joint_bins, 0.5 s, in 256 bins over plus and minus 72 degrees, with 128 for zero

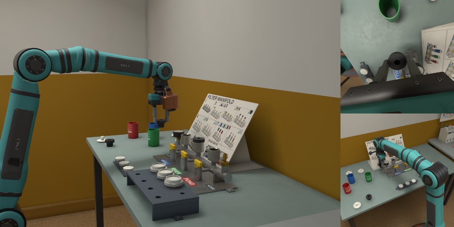R joints -18 9 90 1 82 101, 713 215 154, -1 1 -100, 99 13 -1, 46. Camera 380 -1315 439, 24 96 -16, 97 -24 0

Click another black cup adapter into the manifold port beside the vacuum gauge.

144 133 118 128 133 112 89
